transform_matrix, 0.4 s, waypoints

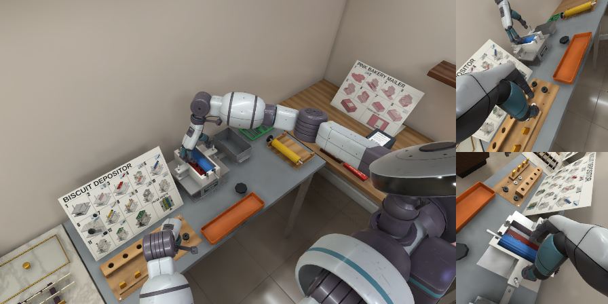R 812 -4 1021, 0 -35 -94, 1 94 -35, 79, tips 21 12 153, 34 105 155, 8 118 154. L 523 330 993, 0 0 -100, -79 61 0, 11, tips 21 -36 153, 23 -80 155, 9 -54 93. Base. Camera 28 564 2052, 50 -47 -73, -66 -75 4
right matrix: -1.000 0.011 0.001 0.812 0.010 0.937 -0.349 -0.004 -0.005 -0.349 -0.937 1.021; gripper: 0.079; thumb: 0.021 0.012 0.153; index: 0.034 0.105 0.155; middle: 0.008 0.118 0.154
left matrix: -0.612 -0.791 0.005 0.523 -0.791 0.612 0.000 0.330 -0.003 -0.004 -1.000 0.993; gripper: 0.011; thumb: 0.021 -0.036 0.153; index: 0.023 -0.080 0.155; middle: 0.009 -0.054 0.093
base: 0.000 0.000 0.000

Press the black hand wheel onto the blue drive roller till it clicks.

right matrix: -0.997 0.074 -0.013 0.748 0.075 0.966 -0.248 -0.031 -0.005 -0.248 -0.969 1.048; gripper: 0.074; thumb: 0.021 0.013 0.153; middle: 0.009 0.107 0.155
left matrix: -0.612 -0.791 0.005 0.523 -0.791 0.612 -0.001 0.331 -0.002 -0.005 -1.000 0.993
